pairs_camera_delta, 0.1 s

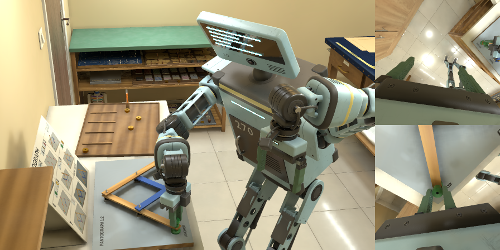R -37 307 1536, -1 88 47, 51 -40 76, 25. L 230 130 1198, -2 88 47, -61 -38 69, 110. Base. Camera 1067, 1 -88 -47

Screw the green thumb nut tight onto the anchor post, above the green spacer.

R: position x=+0 y=+0 z=+1 rotation rx=+0.0 ry=+0.4 rz=+0.2 grip=+10 | L: position x=+0 y=+0 z=+0 | base forward=+0 left=+0 turn_left=+0.0
